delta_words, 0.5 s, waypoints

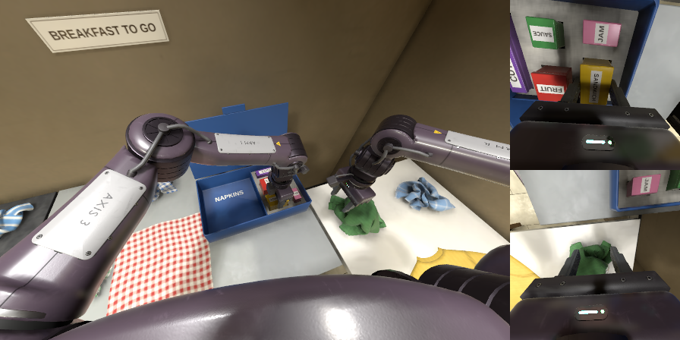R 291 527 277, 0 100 0, -30 0 95, 57. L 85 596 321, 0 100 0, 32 0 -95, 52. Base. Head -8 52. Camera 669, 0 79 61, 100 0 0

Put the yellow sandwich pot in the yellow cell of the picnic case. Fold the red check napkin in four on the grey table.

R right 0 ccw 1 L right 0 cw 1 open 15 B501500500
